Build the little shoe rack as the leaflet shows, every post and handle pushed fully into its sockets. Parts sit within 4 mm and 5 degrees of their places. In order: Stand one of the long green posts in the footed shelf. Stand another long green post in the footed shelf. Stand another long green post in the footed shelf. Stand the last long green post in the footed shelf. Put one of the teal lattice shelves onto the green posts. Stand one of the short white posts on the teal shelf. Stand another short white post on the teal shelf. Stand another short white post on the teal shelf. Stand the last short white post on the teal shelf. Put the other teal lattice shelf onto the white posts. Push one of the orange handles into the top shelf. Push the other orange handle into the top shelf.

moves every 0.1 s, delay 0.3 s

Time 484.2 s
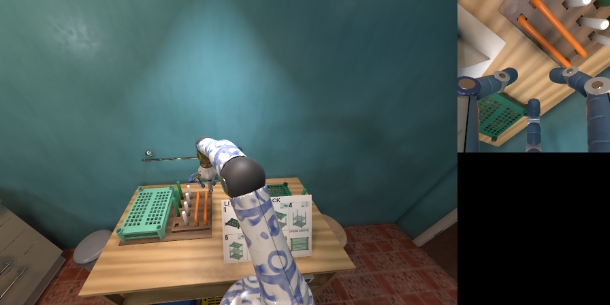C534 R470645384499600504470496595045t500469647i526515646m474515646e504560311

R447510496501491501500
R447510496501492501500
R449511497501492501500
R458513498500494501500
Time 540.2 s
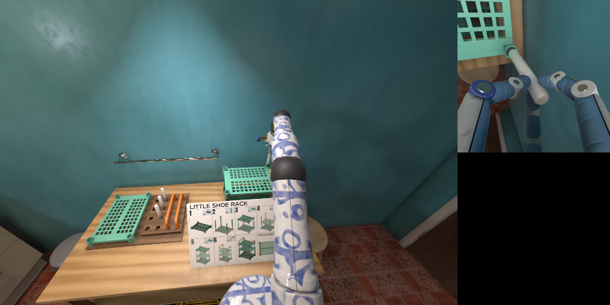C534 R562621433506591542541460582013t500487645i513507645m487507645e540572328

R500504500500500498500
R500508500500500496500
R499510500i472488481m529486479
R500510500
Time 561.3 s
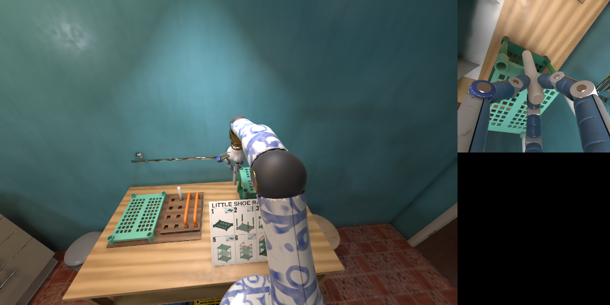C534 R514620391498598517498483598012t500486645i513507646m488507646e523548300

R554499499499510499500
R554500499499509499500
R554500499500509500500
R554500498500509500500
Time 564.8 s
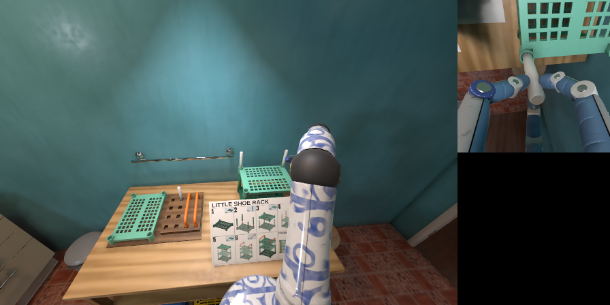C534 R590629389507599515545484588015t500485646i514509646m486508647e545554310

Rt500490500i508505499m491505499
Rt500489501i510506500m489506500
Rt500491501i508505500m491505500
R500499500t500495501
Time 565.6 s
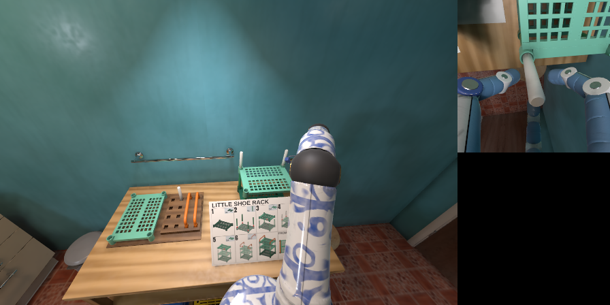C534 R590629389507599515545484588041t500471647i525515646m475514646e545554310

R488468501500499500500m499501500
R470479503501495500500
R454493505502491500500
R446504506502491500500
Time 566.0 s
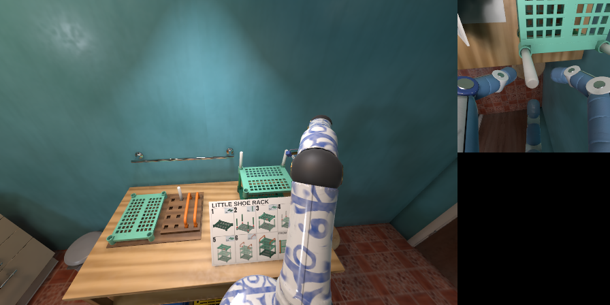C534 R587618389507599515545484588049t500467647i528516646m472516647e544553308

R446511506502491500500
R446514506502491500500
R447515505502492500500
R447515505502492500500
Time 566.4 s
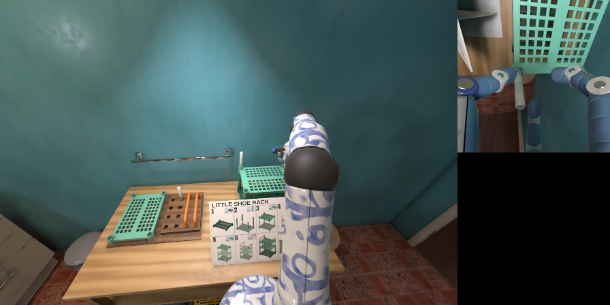C534 R566618392505598519533481592049t500467647i528516646m472516647e536549303

R447516506502492501500
R447516506502491501500
R448516506502491501500
R447516506502491501500
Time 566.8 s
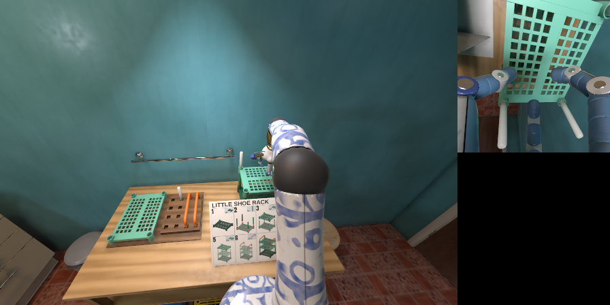C534 R543625395503598522521478595049t500467647i528516646m472516647e530548302

R447516506503491501500
R447516505503491501500
R448515505502491501500
R447515506502491501500
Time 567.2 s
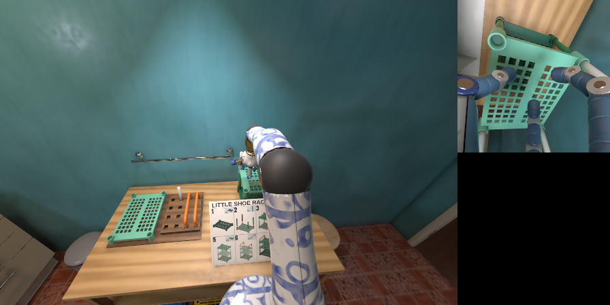C534 R520632398499597525509475596049t500467647i528516646m472517647e523549303

R448516506503492501500
R447516506503491501500e477512508
R447515506503491501500e477514509
R447516506502491501500
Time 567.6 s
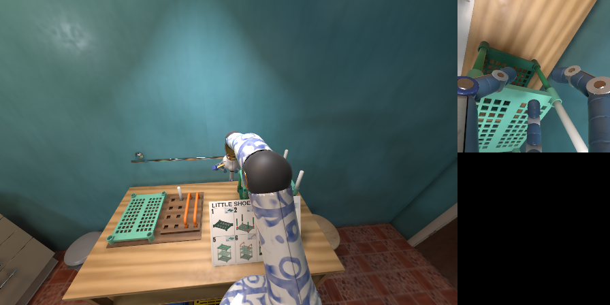C534 R497639400495596528496472596049t500467647i528516646m472517647e516553307

R448516505502491501500
R448516506502492501500
R447516506503491502500
R447516506503491502500
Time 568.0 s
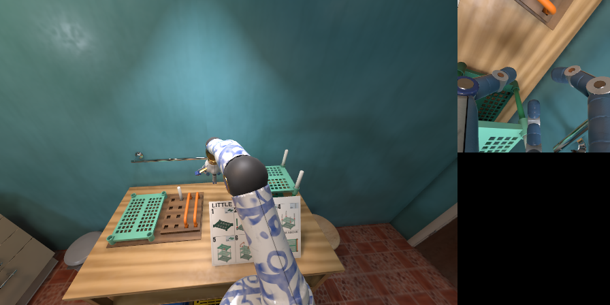C534 R474646403490595529484469594049t500467647i528516646m472517647e506561312

R448515506503491502500
R447516506502491502500
R449516506502491502500
R450517506502492502500
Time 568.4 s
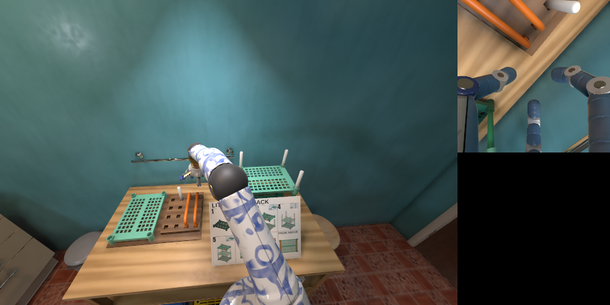C534 R451653406485594531473466590049t500467647i528516646m472517647e497571317

R455518505502493502500
R468519504502494501500
R482518503502496501500
R493510502
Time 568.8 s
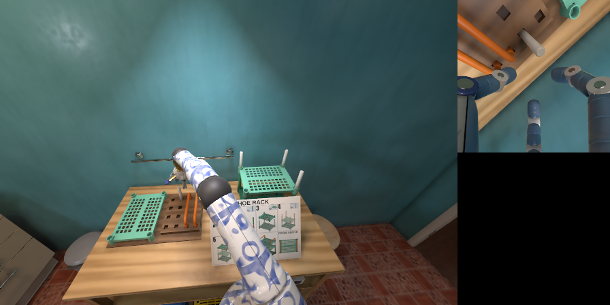C534 R430660408480593530463464586049t500467647i528516646m472517647e488589322

hold
hold
hold
R501507500t500503500i498499500m503498500
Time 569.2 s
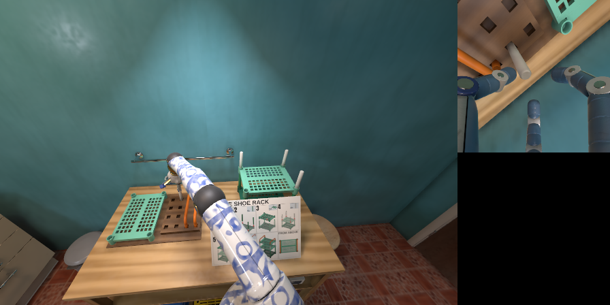C534 R425665409478593531460463584049t500467647i528516646m472517647e485596324

R501514500t500509500i493496500m507495500
R501521500t500512500i491494500m510494500
R501523500t500512500i490494500m510494500
R501521500t500512500i490494500m511494500
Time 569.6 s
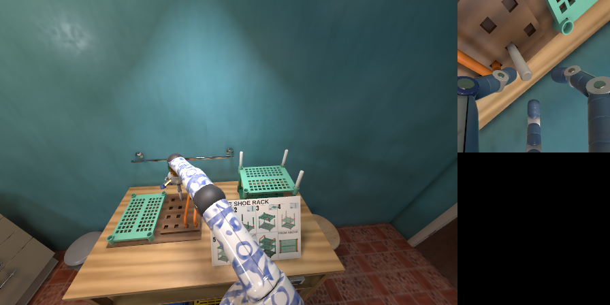C534 R425668409478592531460462584044t500471647i526515646m474515647e485596324

R501516500t500508500i490494500m510494500
R500508500t500505500i496498500m505497500
R500503500t500504498i495497497m506497497
Rt500512494i483491490m517491489
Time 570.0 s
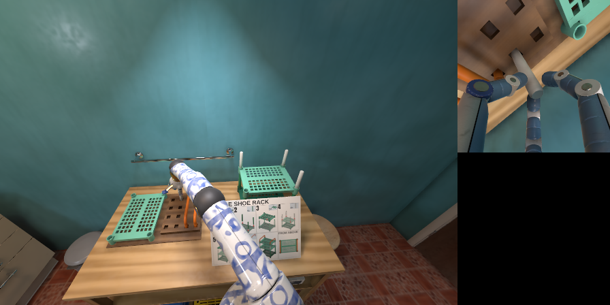C534 R426677409478592531460462584017t500485647i515509647m485508647e485599325

Rt500519488i474486481m527485480
Rt500521487i471484479m529484478
Ri471485479m529484478
R500494500
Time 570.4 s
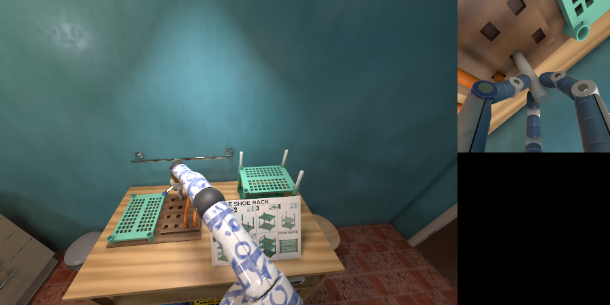C534 R426678409478592531460463584012t500488645i514507646m487507646e485600325

R500484500
R501473500
R502464499
R508458498500502500500
R516453496499506500500i471486479m530485477
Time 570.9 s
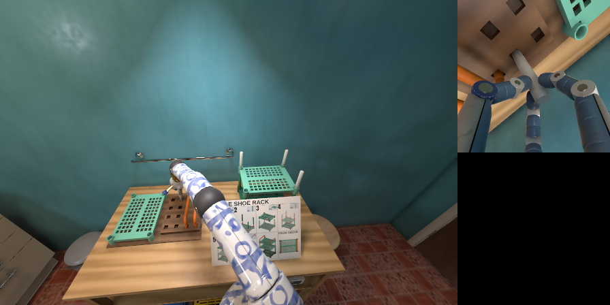C534 R426673409478592531460462584012t500489645i514507646m487507646e485597324

R528456492499508499500
R539464490499508499500
R547472488499507499500
R551477487498507499500
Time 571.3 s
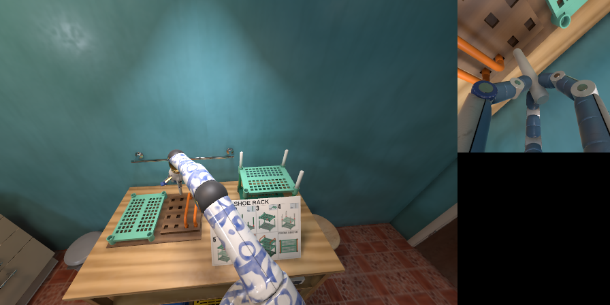C534 R430655408479592532465463586012t500489645i514507646m487507646e489582320

R551479486498508499500
R551479487498508499500
R552480487498508499500
R552480487498508499500
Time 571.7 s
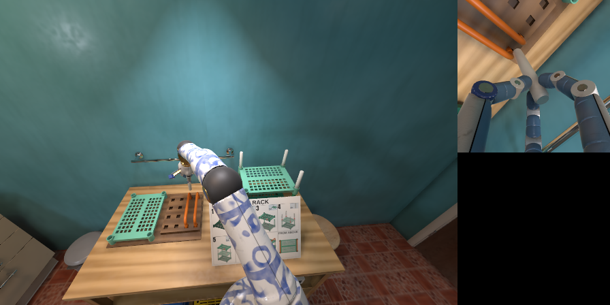C534 R450643403483593533474463589012t500489645i514507646m487507646e500563311

R551480487498508499500
R552480487498508499500
R552480487498507499500t500519489i470487479m530486477
R551480487499507499500
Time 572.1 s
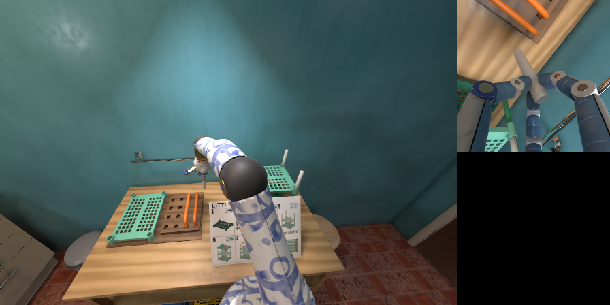C534 R472634397487593533485465592012t500489645i514507646m487507646e510552302

R551480487499508499500
R552480487498507499500
R552483487498507499500
R551486487498508499500
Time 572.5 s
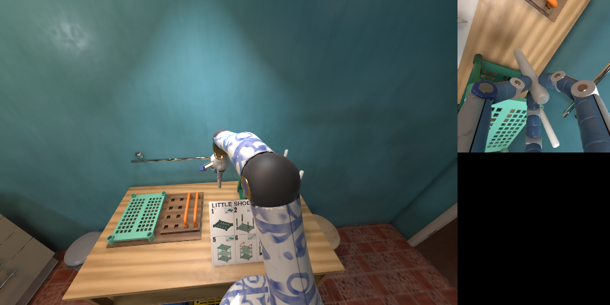C534 R494626391491594534495466594012t500489645i514508646m487507646e520544292

R543493489498507499500
R531502493499505499500t500518489i470487478m531487477
R518506496499503499500
R507503498
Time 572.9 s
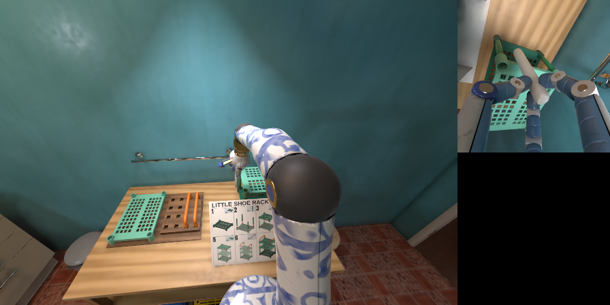C534 R515619385495594533505468595012t500489645i514508646m487507646e527541285

hold
hold
hold
R502505500502500500500
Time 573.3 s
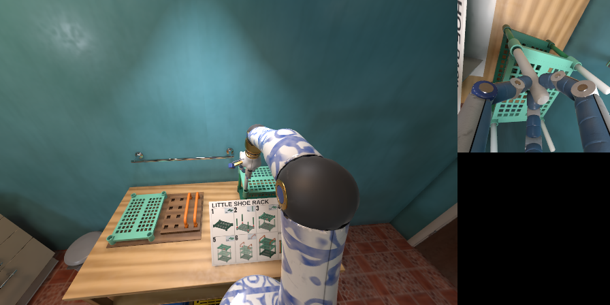C534 R522620383497595532508469595012t500489645i514508646m487507646e528540284

R503510500504500500500
R502511499
R501511500
R500511500t500517490i469487478
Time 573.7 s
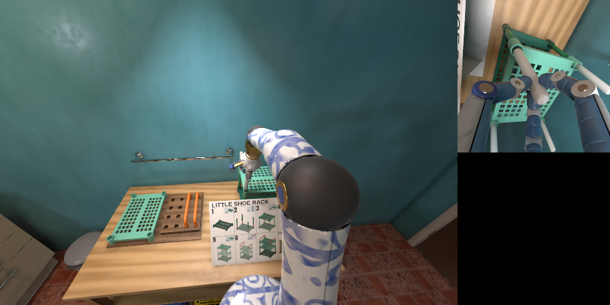C534 R523623383497594534508466594012t500489645i514508646m487507646e528540284

R500511500
R500511500501500501500
R500511500
R500506500
